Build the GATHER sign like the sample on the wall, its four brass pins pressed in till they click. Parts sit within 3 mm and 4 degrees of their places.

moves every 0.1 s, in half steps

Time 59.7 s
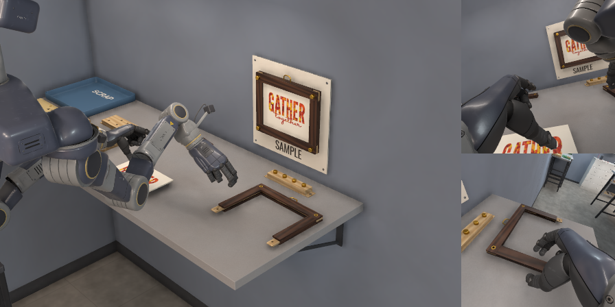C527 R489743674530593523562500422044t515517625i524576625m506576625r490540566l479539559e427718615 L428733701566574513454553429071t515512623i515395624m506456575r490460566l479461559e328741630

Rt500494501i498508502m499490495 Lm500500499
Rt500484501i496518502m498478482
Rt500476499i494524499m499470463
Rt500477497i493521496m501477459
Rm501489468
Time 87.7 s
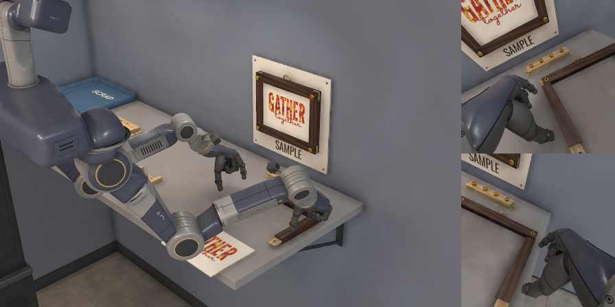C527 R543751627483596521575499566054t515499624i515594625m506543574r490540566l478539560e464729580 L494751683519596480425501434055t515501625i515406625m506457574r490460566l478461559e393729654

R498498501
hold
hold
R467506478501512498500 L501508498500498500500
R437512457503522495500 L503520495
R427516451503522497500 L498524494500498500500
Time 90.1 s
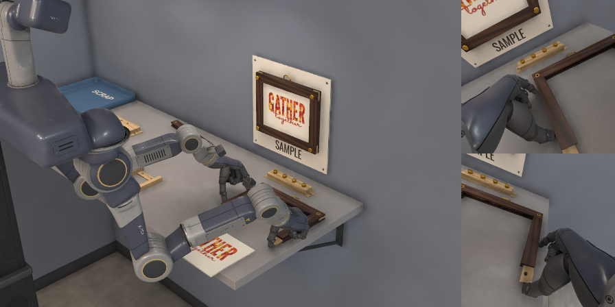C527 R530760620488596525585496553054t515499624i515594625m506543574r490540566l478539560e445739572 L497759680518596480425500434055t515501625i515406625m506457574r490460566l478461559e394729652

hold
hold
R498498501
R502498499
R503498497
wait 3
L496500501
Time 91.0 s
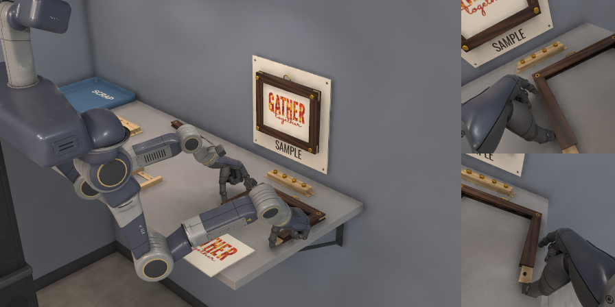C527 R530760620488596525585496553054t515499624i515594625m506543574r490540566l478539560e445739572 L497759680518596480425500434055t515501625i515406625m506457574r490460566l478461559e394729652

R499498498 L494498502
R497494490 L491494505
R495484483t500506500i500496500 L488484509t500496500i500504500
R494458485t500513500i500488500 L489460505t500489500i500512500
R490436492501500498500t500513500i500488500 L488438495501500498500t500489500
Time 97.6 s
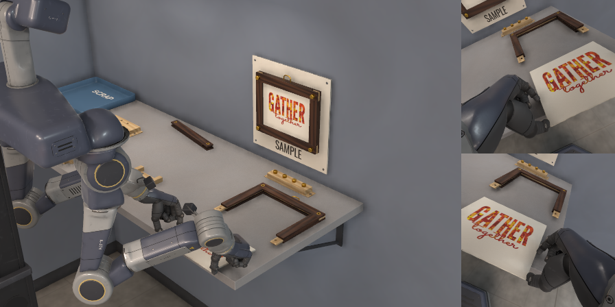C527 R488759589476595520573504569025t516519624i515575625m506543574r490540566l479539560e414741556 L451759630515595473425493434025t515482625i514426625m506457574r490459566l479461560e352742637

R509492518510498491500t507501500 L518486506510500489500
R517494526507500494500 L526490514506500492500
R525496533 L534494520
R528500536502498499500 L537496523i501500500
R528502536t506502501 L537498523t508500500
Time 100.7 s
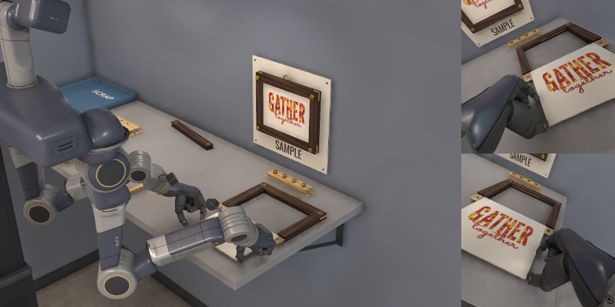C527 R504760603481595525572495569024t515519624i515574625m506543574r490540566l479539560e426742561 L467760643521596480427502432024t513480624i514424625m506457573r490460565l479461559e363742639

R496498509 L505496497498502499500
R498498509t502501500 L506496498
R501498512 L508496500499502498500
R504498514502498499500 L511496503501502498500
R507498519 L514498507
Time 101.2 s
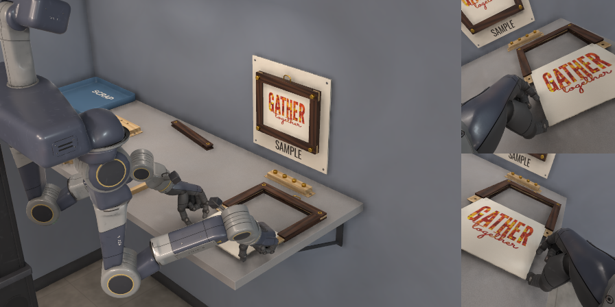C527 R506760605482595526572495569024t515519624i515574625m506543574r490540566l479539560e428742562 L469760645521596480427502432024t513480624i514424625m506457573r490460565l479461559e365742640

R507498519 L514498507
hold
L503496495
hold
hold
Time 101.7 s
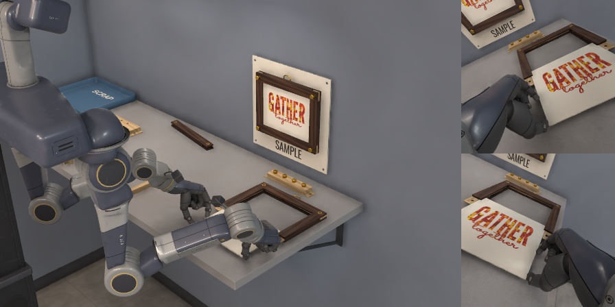C527 R508760606482595526572495569024t515519624i515574625m506543574r490540566l479539560e430742563 L470760646522596480427502432024t513480624i514424625m506457573r490460565l479461559e366741640

R500500508502506499500t503499500i502500500 L506498500499496498500l500500499
R505500511504512499500 L510498508501490496500t502501501l501500500
R504496507508512492500t503498500i501501500 L506494509507490488500t503502501i501500501m500500501r500500501l500500501
R501494504514510484500 L503490505514492482500t503502501m500500502r500500502
R499492504521506478500i499501500 L501490502519494476500i500499500l500500501
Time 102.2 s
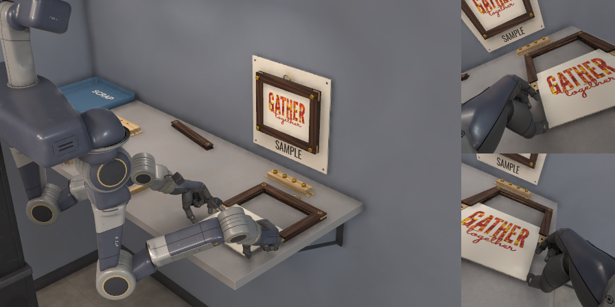C527 R510759608492593535577483562027t514517624i516575625m506543574r490540566l479539560e425742561 L472759649532594489433514427026t512482624i515424626m506457574r490460566l478461559e365742640

R502490506523502477500i499501500 L502490501522498473500t505501500
R506492509520500480500i499501500 L509492504519500478500
R514494513516500483500 L515494510514500484500t506501500
R517498518t504500500 L518498514t507500500
R515498519502502499500 L519500516499500498500
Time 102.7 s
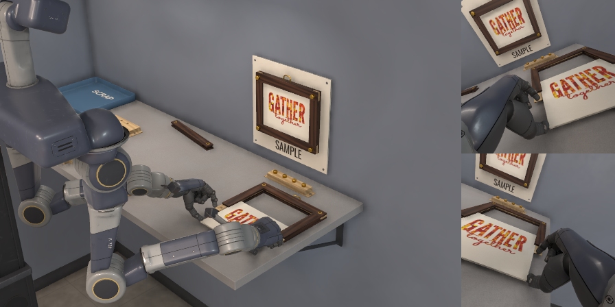C527 R514758611505588547573465558027t514517624i515576625m506543574r490540566l479539560e420742558 L476757653544590501436532430028t513483624i515424625m506457574r490460566l479461560e360742639

R507498512t505500501 L511498510t507499500
Rt505501501
R495498503500500500500 Lt507500500
Rt506501500
R497498503 Lt507500500
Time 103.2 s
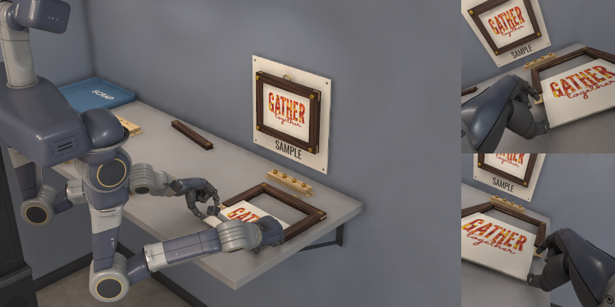C527 R515758612505589546574465558027t514518625i515576625m506543574r490540566l479539560e422742559 L477757654544590501436532430027t514483624i515424625m506457574r490460566l479461560e361742639

R499498504 L502498499
R505498511 L510498506t508500501
R512498520t507500500 L518498512
R519500526 L522498519
R522500527 L526498520
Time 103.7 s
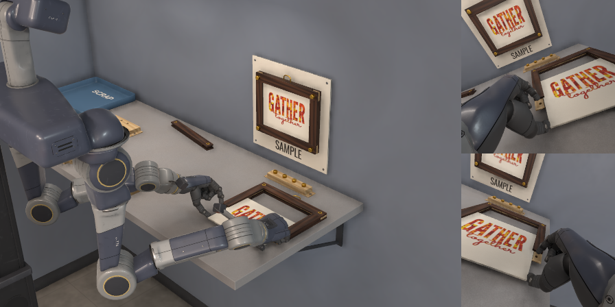C527 R519758616505589546574466558026t514518624i515576625m506543574r490540566l479539560e425742561 L481757657544590500436532430027t515483625i515424625m506457574r490460566l479461560e364742640

R519498526 L526498518
R517498524t507499500 L521496517
R507498517 L513498509
R498498507
Lt508499500
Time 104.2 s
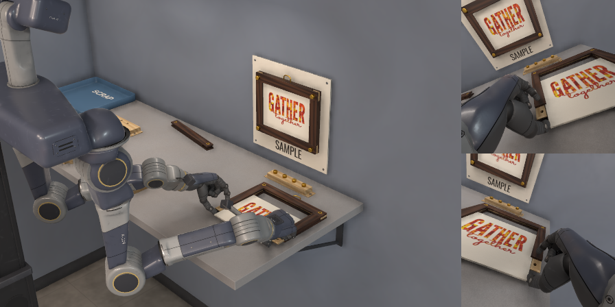C527 R523758619505589546574466558027t514517624i515576625m506543574r490540566l479539560e430742564 L485757661544590500436532430027t515483625i515424625m506457574r490460566l479461560e369741641

Rt508500500
R497498503 L499498496
R505498495 L491498505
R508498485500498500500 L482498511
R497496480500496500500 L476500504500502500500
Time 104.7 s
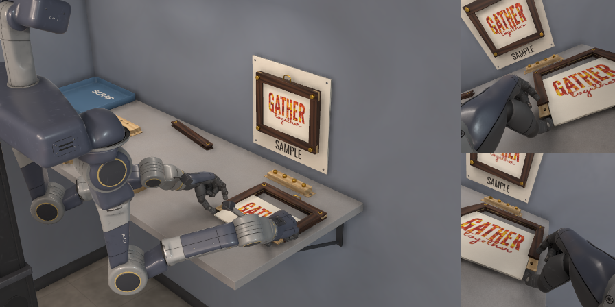C527 R524758618504589546573465559028t520517624i515576625m506543574r490540566l479539560e431742564 L483757662544590500436532430027t521482625i515424625m506457574r490460566l479461560e367741641

R482496480500496500500t499501500 L475500492500504500500t498500499
R474498486498494499500t495501500 L480502480502506501500t494500500
R468498498498492499500t494500500 L493500473502508501500t494501500
R467500515498492499500t495500500 L510500468502508501500t496501500
R470500529498492499500 L525500469502508501500t498500500
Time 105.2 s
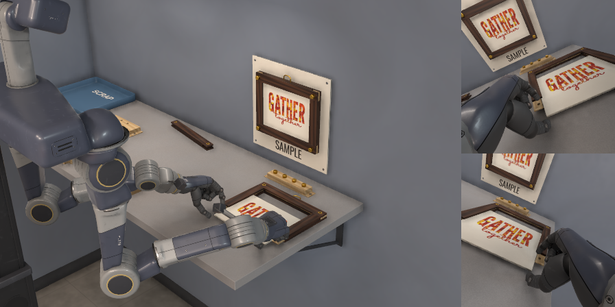C527 R517757617502589545568466565027t516518624i515576625m506543574r490540566l479539560e427742562 L482758656543590499431533436027t516483624i515424625m506457574r490460566l479461560e364742640

R481500528499494498500 L525500477
R492500523 L520498490
R500498516 L515498502
R510496514 L513498511
R517498518 L517498518
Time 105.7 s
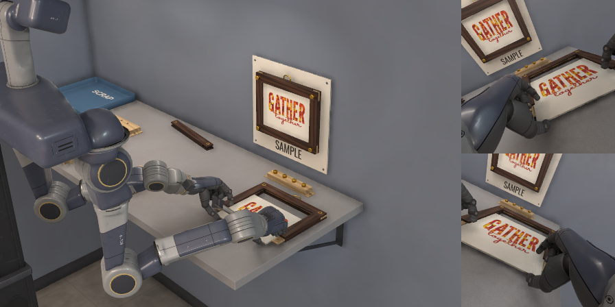C527 R517758623502589545567466566027t515517624i515576625m506543574r490540566l479539560e428742562 L488758655543590499430532437027t515482624i515424625m506457574r490460566l479461560e370741641

R523498523 L523498523
R525498522 L523498523
R522498521 L520498521
R511498511 L512498513
R501498504
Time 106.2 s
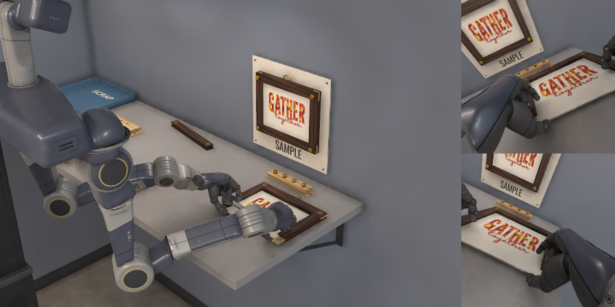C527 R522758628502589545567466566027t515517624i515576625m506543574r490540566l479539560e434741566 L493758660543590498430532437027t515482624i515424625m506457574r490460566l479461560e375739643

hold
hold
R498498499
hold
R501498502 L501500502
R503498505 L506498507
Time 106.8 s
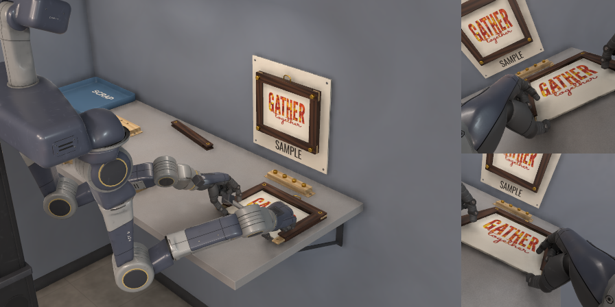C527 R523757628502589545567465566027t515517624i515576625m506543574r490540566l479539560e434741567 L493758660543590498430532437027t515482624i515424625m506457574r490460566l479461560e375739643

R506498509 L509498510
R509498510 L509498512
R506498507 L506498509
hold
R498498501
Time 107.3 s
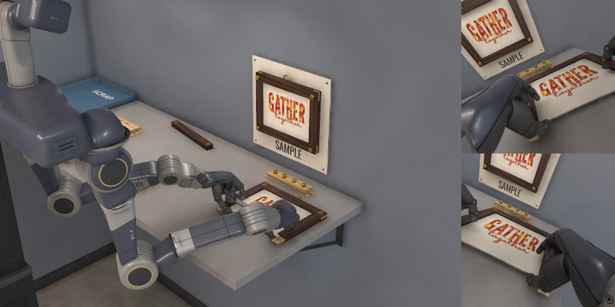C527 R525757630502589545567465566027t515517624i515576625m506543574r490540566l479539560e436741568 L496758662543590498430532437027t515482624i515424625m506457574r490460566l479461560e378738644

hold
hold
hold
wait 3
R490494494 L490492494
R487486489 L485484490
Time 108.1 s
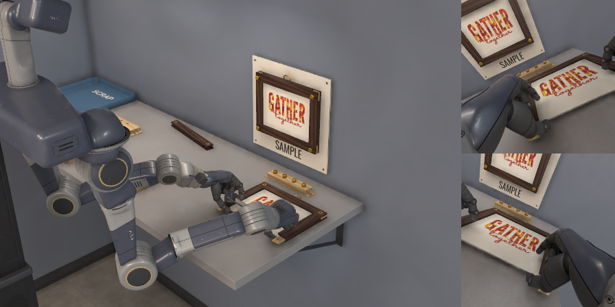C527 R524757629502589545567466566027t515517624i515576625m506543574r490540566l479539560e436741568 L495757662543590498430532437027t515482624i515424625m506457574r490460566l479461560e377738644

R490464492 L488470493
R493446496 L495454497
R491440496508498498500 L498444501
R486442493515498496500 L498444501
R480442489521496494500 L498462499
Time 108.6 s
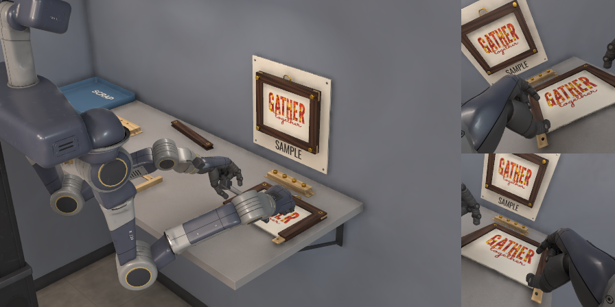C527 R521742628503585552565459564027t515517624i515576625m506543574r490540566l479539560e436741568 L494744661543590499430532437027t515482624i515424625m506457574r490460566l479461560e380738645

R478446487525496493500 L498486499
R485466492515498496500
hold
hold
hold
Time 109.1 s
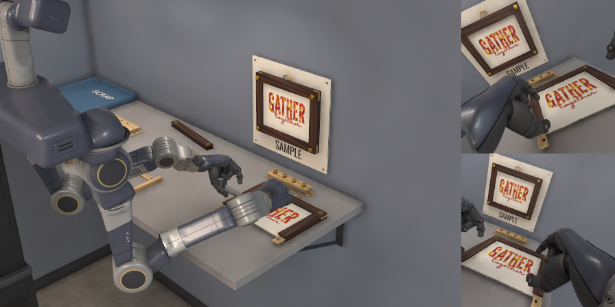C527 R519736627504580560563452560027t515517624i515576625m506543574r490540566l479539560e434742566 L494744661543590498430532437027t515482624i515424625m506457574r490460566l479461560e380737645

hold
hold
R496498499
hold
R496498501
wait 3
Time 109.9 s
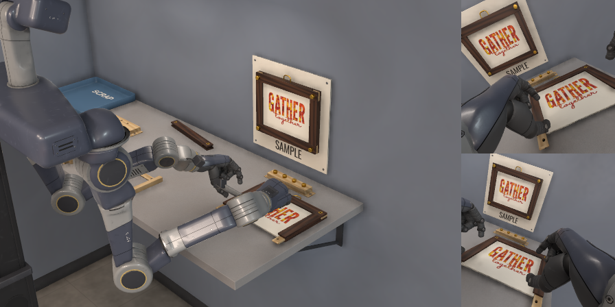C527 R519736627504580560563452560027t515517624i515576625m506543574r490540566l479539560e434742566 L494744661543590498430532437027t515482624i515424625m506457574r490460566l479461560e380737645

R498498499502500499500 B502503500
B507512500
B514525500
B520537501
B525546501
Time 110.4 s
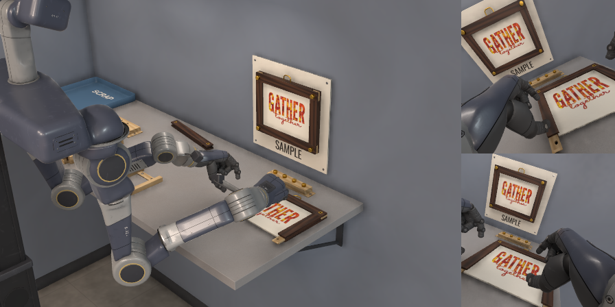C527 R517736637504579561563451560027t515517624i515576625m506543574r490540566l479539560e431742577 L492743671543590499430533437027t515482624i515424625m506457574r490460566l479461560e378737656

B527550501
B527549500
B525544500
B520536501
B514526501
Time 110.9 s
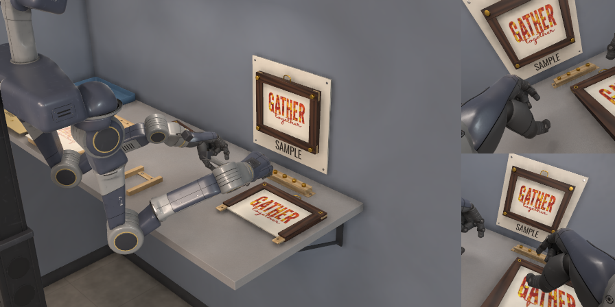C527 R509736667504580560563451560027t515517624i515576625m506543574r490540566l479539560e424742605 L484744702543590498430532436027t515482624i515424625m506457574r490460566l479461560e371737684

B507513500
hold
hold
hold
R499500502
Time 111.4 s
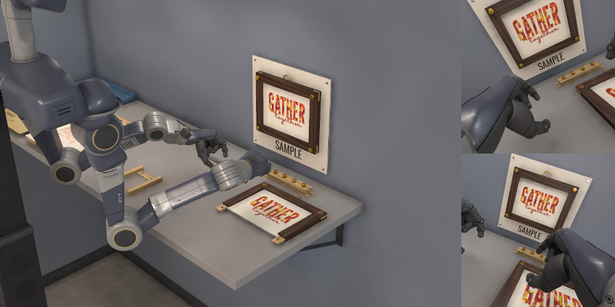C527 R509736669504580560563451560027t515517624i515576625m506543574r490540566l479539560e423742609 L483743703543590499430533437027t515482624i515424625m506457574r490460566l479461560e370737688

hold
hold
hold
hold
hold
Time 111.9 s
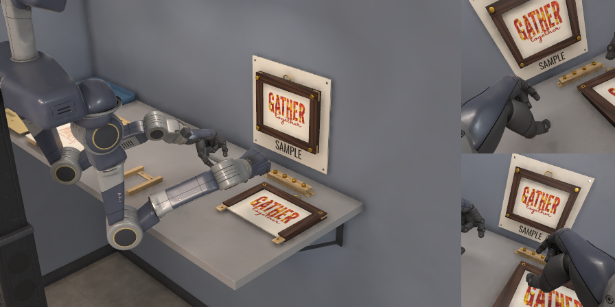C527 R508736670504580560563451560027t515517624i515576625m506543574r490540566l479539560e423742609 L483743704543590499430532436027t515482624i515424625m506457574r490460566l479461560e370737688

hold
Lt500501500i500498501m500500501
Lt499508501i501490502m499498513
Lt499519501i505480501m498486535
Lt500526499i506478499m499455547
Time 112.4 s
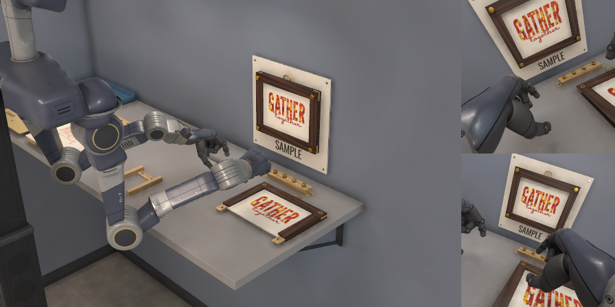C527 R508736670504580560563451560027t515517624i515576625m506543574r490540566l479539560e423742609 L483744704543590499430532436040t515490626i516414627m506455589r490460566l479461560e370737688

Lt500522497i506480497m501446536
Li505488497m502453517
Li503494499m502473503
hold
hold
